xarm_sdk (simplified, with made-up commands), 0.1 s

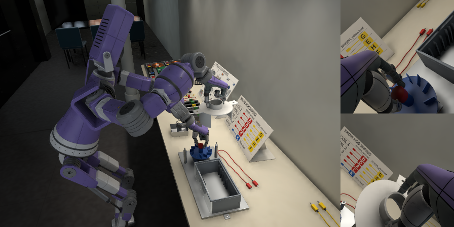R 542 -314 412, 1 0 -100, 99 16 1, 33, tips 15 14 124, 15 80 125, 7 45 63, -10 43 56. L 517 -191 112, 0 0 -100, -95 30 0, 8, tips 5 -31 124, 26 -62 126, 7 -45 70, -10 -42 62. Base. Camera 209 -1162 883, 14 86 -49, 98 -20 -6
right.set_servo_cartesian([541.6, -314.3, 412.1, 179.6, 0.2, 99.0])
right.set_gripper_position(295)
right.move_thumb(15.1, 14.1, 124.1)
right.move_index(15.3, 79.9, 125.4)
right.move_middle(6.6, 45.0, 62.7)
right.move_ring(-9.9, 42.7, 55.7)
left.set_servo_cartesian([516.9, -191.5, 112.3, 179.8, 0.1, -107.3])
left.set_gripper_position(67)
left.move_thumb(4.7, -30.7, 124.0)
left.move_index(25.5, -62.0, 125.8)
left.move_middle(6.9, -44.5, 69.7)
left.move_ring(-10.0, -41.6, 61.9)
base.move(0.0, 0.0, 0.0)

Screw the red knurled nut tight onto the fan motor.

right.set_servo_cartesian([542.0, -314.1, 412.7, 179.6, 0.2, 99.0])
right.set_gripper_position(160)
right.move_thumb(16.4, 32.1, 121.1)
right.move_index(17.2, 62.0, 122.5)
left.set_servo_cartesian([516.9, -191.4, 112.1, 179.8, 0.1, -107.3])
left.set_gripper_position(0)
left.move_thumb(8.7, -48.6, 121.0)
left.move_index(22.4, -45.9, 120.7)
left.move_middle(6.9, -44.6, 69.0)
left.move_ring(-10.0, -41.6, 62.0)
